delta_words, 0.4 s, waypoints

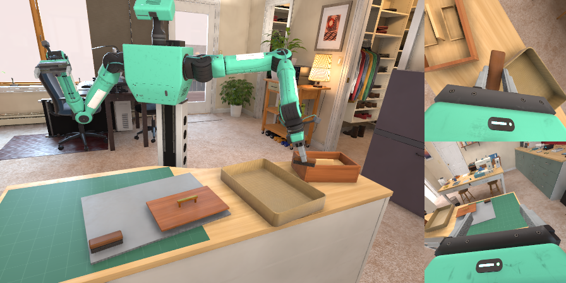R -701 139 1106, 38 28 -88, -92 8 -37, 110. L 415 420 950, 38 91 -15, -35 -1 -94, 32. Base. Camera 1293, 2 36 93, 100 -5 0

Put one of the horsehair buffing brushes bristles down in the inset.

R right 0 tipaway 0 L right 135 down 14 away 75 ccw 18 close 11 B500500500
